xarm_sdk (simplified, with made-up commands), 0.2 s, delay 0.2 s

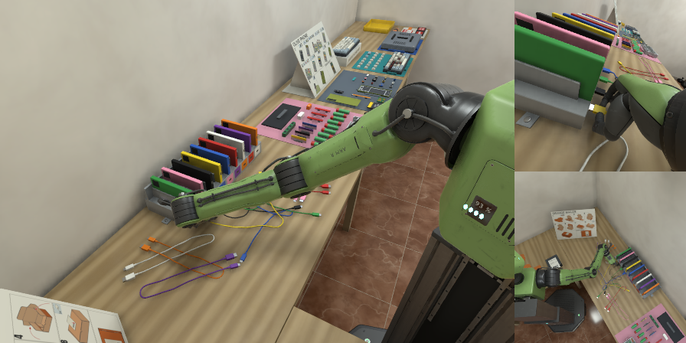R 351 -609 18, 8 -28 -96, -91 -41 4, 4, tips 18 33 106, 18 59 108, 7 45 63, -11 43 56. Base. Camera 576 95 789, -41 -66 -63, -84 54 -2
arm.set_servo_cartesian([350.9, -608.9, 18.0, 177.4, -16.7, -65.2])
arm.set_gripper_position(33)
arm.move_thumb(17.9, 33.4, 106.1)
arm.move_index(18.2, 59.1, 107.8)
arm.move_middle(6.7, 45.2, 62.6)
arm.move_ring(-10.7, 43.5, 55.7)
base.move(0.0, 0.0, 0.0)

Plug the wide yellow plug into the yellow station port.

arm.set_servo_cartesian([352.7, -611.1, 18.7, 177.5, -16.6, -65.2])
arm.set_gripper_position(0)
arm.move_thumb(18.7, 44.5, 101.5)
arm.move_index(20.2, 47.7, 101.3)
arm.move_middle(6.8, 45.3, 62.5)
arm.move_ring(-10.7, 43.2, 56.1)
